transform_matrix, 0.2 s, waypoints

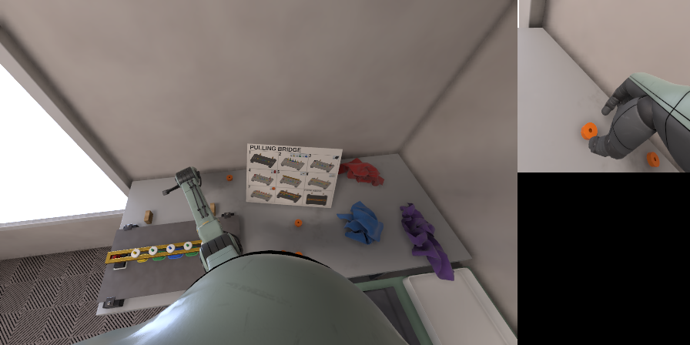R 608 438 70, 0 0 -100, 84 54 -1, 29, tips 19 22 149, 20 90 150, 8 53 90, -13 48 79. Base. Head 10 53. Camera 103 13 948, 60 11 -80, 17 -98 0
matrix: -0.537 0.844 -0.005 0.608 0.844 0.537 -0.002 0.438 0.001 -0.005 -1.000 0.070; gripper: 0.029; thumb: 0.019 0.022 0.149; index: 0.020 0.090 0.150; middle: 0.008 0.053 0.090; ring: -0.013 0.048 0.079
base: 0.000 0.000 0.000
head: 0.174 0.921

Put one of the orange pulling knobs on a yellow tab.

matrix: -0.531 0.847 -0.005 0.609 0.847 0.531 0.005 0.439 0.007 -0.001 -1.000 0.021; gripper: 0.016; thumb: 0.020 0.032 0.149; index: 0.020 0.080 0.150
head: 0.172 0.921
